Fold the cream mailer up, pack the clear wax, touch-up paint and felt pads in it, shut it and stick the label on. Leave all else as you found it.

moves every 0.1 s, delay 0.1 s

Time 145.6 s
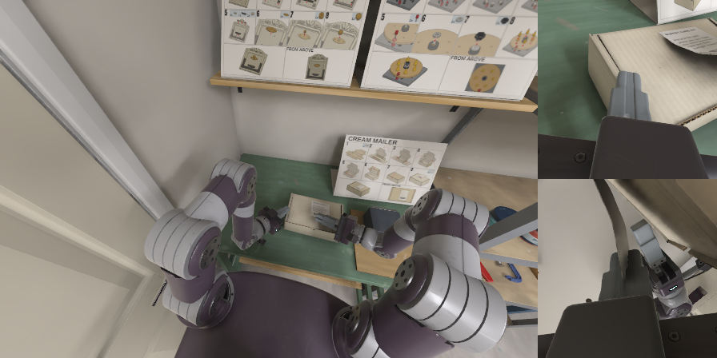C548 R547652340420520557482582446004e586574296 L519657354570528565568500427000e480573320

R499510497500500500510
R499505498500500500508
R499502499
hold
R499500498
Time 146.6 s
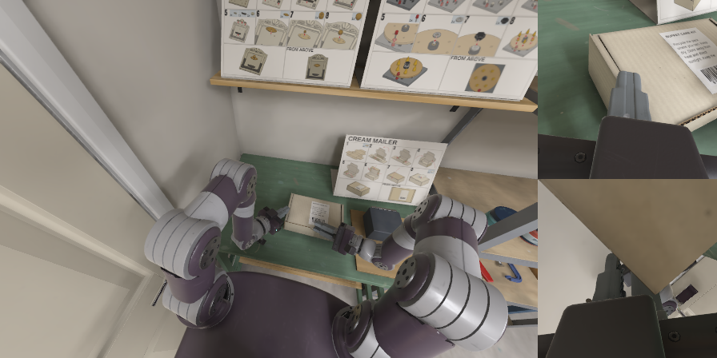C548 R544655330420520557482582446012e588575293 L519657354570528565568500427000e480573320

hold
hold
hold
hold
hold
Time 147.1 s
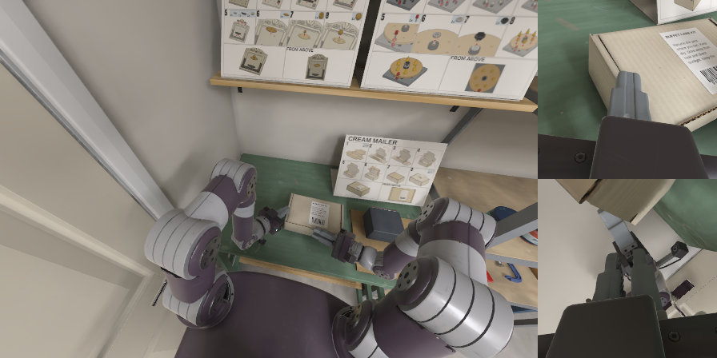C548 R543655327420520557482582446012e588574292 L519657354570528565568500427000e480573320

R499500499
R499500498
hold
R500500500
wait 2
R500494503507493492500
R501490506515487484503
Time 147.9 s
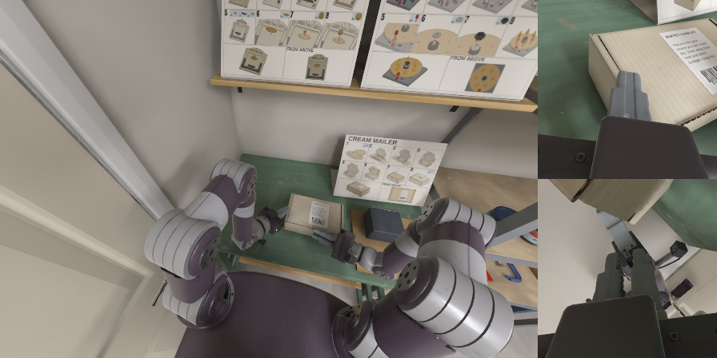C548 R542655327420521556483583446012e587573292 L519657354570528565568500427000e480573320

R502490509518484481500
R502492511518483482495
R502495512518483483500
R503498513518483483500
R504500513518483483500
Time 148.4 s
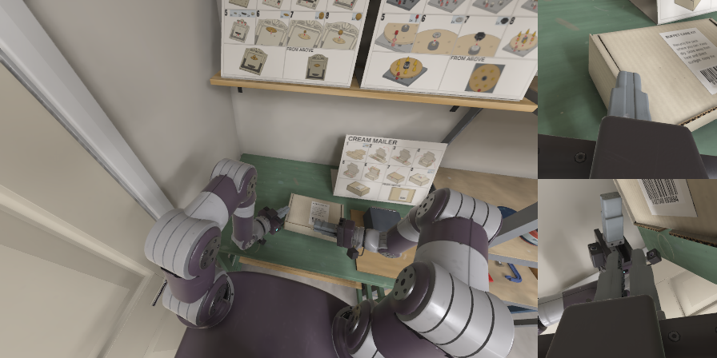C548 R544651332414533540525594478010e582566293 L519657354570528565568500427000e480573320

R504502513518482483500
R504503513518482483500
R504503514518482484503
R504504514518482484500
R504504514518482484495
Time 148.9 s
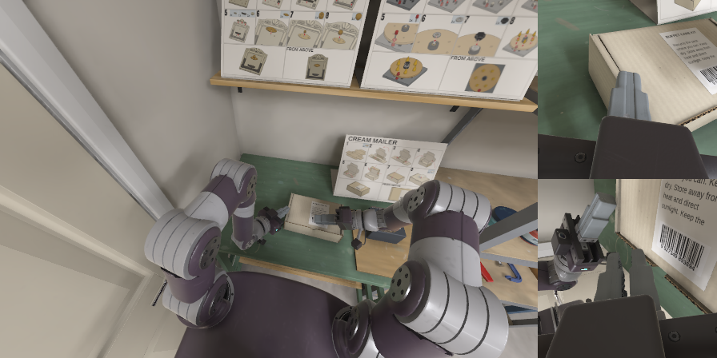C548 R546652340416549524554582522013e578564296 L519657354570528565568500427000e480573320

R504504514518482485500
R505504514518482485500
R505504514518482484500
R505504514518482484500
R505503515517482484500
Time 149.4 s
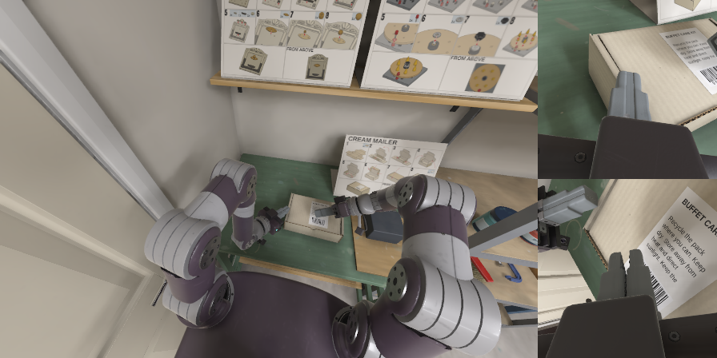C548 R549654347426565516558550564006e573563299 L519657354570528565568500427000e480573320

R506503516517481484500
R506503516518481484500
R506504516518482485500
R506503518516483485500
R506504519514485487500
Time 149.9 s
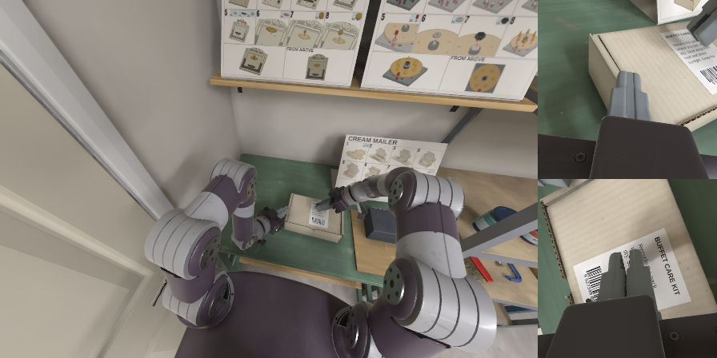C548 R552656356442580516538510592006e569563300 L519657354570528565568500427000e480573320

R504505513509491492500
R502507505
R500509500
R500509499
R500504499
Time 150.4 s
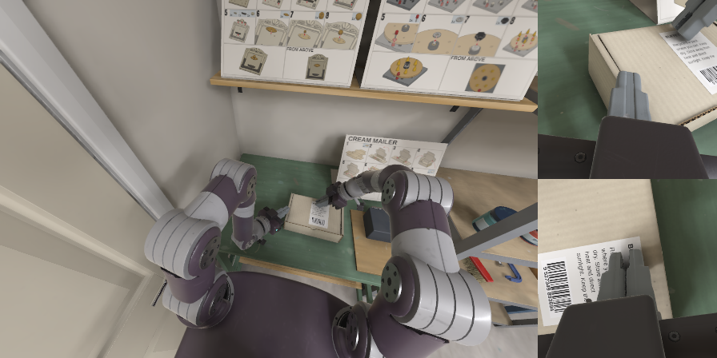C548 R553659361448583519528496596006e569565302 L519657354570528565568500427000e480573320

R499499497
R496499486
R493501476
R494505481
R497508492
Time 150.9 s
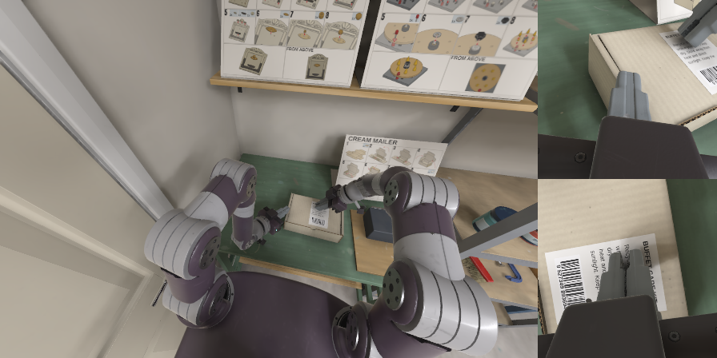C548 R552659355448584519529496596006e567561298 L519657354570528565568500427000e480573320

R499504496
R498499494
R495499484
R493501477
R495505482
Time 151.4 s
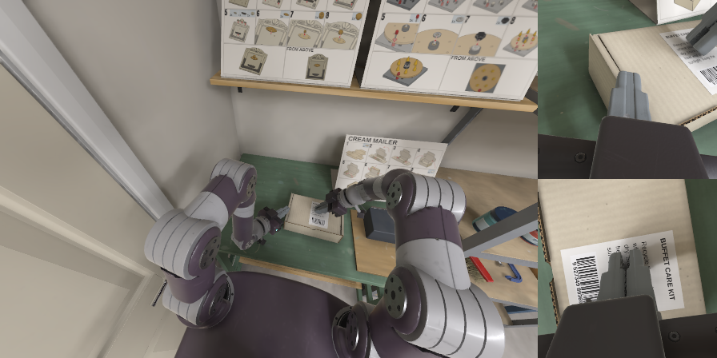C548 R550659350448584519529496596006e566559295 L519657354570528565568500427000e480573320

R497508492
R499504497
R498499495
R495499484
R493501477
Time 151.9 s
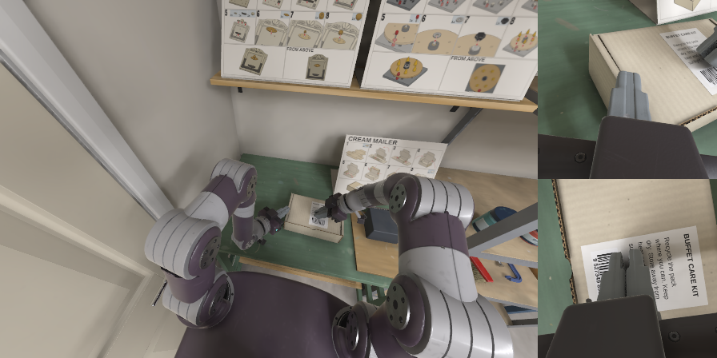C548 R549659346448584519528496596006e565558292 L519657354571528565568500427000e480573320

R495505482
R498508493 L500502499
R499503497 L500496499
R499495497498499500533 L498488498499500501540
R502479495 L489474493500500501540
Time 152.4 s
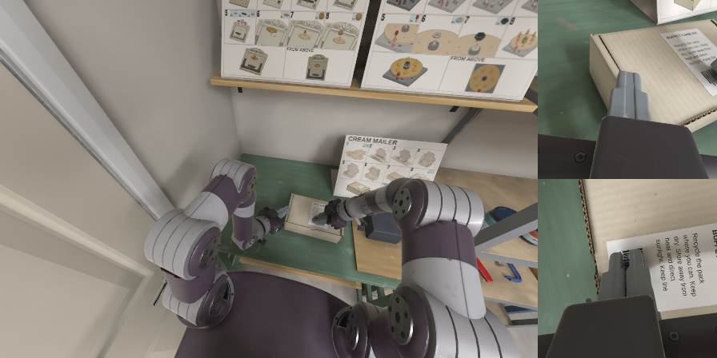C548 R548659340448583519528496596006e565556289 L519656353570529565568500427000e479570318

R505462493500500500540 L479464486500500500540
R510456487500500500530 L474461482500500500540
R515458482500500500540 L476464483500500499540
R518461481500500500527 L485478490500500499521
R518464482 L495491497
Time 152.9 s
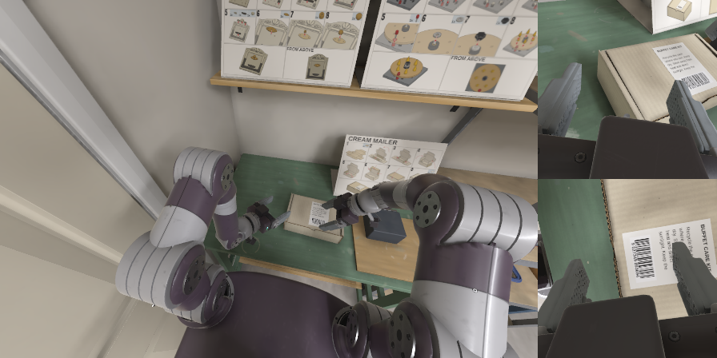C548 R553641335448583519529496596093e564544276 L509639347570530565568500427094e467553307

R511477489
hold
R500499500499499500500
L500500500
hold
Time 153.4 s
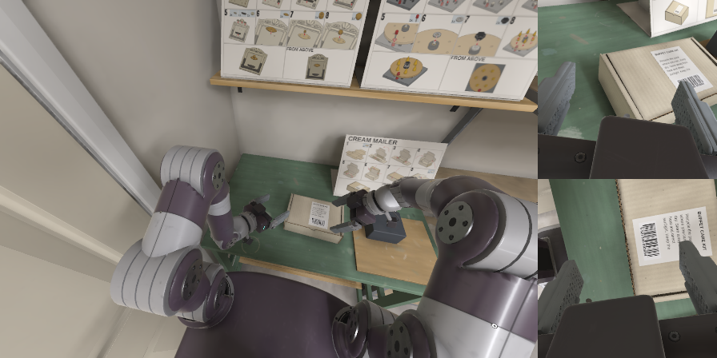C548 R556633330448584518528497596093e563542272 L508638346570530565568499427094e467553307

hold
hold
hold
hold
hold
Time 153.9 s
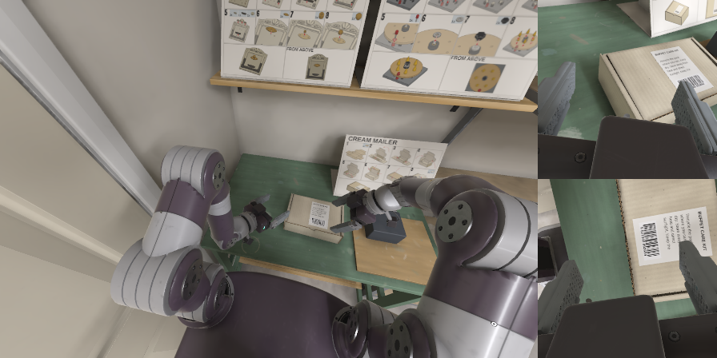C548 R556633331448584518528497596093e563542272 L508638346570530565568500427094e467553307

hold
hold
hold
hold
hold
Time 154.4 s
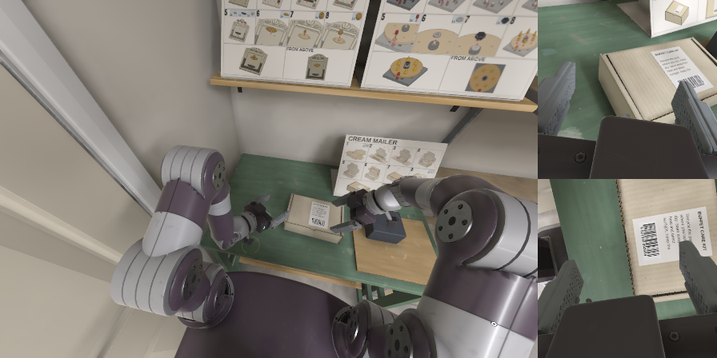C548 R556633331448584518528497596093e563542272 L508638346570530565568500427094e467553307

done
